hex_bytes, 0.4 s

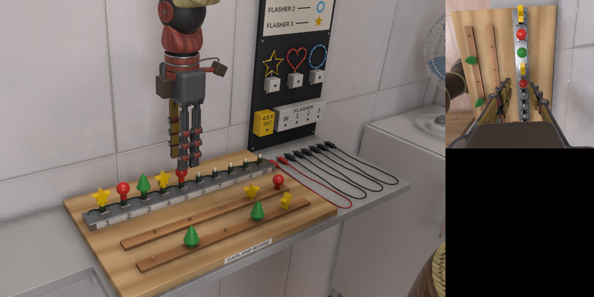R -64 392 758, 0 100 0, -57 0 82, 41. Camera 518, 2 45 89, 100 -5 0

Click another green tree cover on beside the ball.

9F83908337F28057F3AC9
